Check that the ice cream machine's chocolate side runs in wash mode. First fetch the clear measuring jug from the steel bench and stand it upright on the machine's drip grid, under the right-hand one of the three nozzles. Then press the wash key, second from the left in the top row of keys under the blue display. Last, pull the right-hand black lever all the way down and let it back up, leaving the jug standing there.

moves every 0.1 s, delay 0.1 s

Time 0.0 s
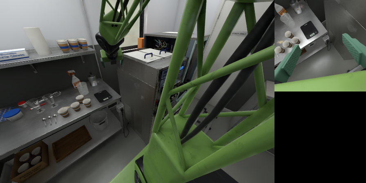C537 R458559403479570569595497532104e524470268

hold
R496503504500499500500
R491507511501498501500
R482514521502496502500
R473520529503493503500
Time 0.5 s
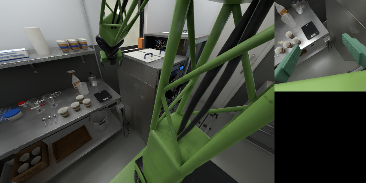C537 R453562408475568569593498535104e521470274

R468524535504491503500
R468525536504491504500
R467524535504491504500
R467524536504491504500
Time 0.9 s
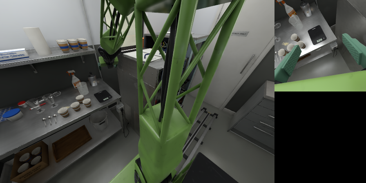C537 R439573424463563568588500547104e509470296

R467525537504491504500
R468524536504490505492
R468524536503490505500
R468524536503490505488
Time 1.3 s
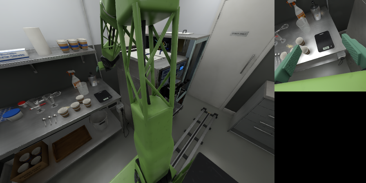C537 R425584440450557565580503560096e497475319

R467525535504490505500
R468525535504490505492
R468524535504490505500
R468525535504491505492
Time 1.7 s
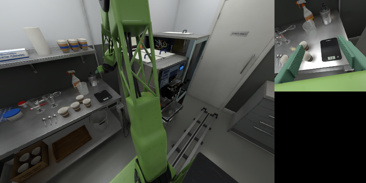C537 R411595455437550559570505571082e487484343

R468526535504491505500
R467525534504490505493
R468525534504490506500
R468525534504490506492
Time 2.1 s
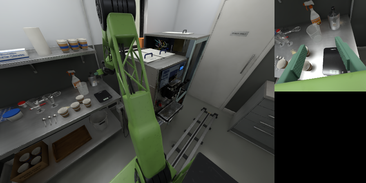C537 R397607471425542552559505581068e478497366

R468526534504490506500
R468526533504490506492
R468526532505491506500
R467526532505491505493
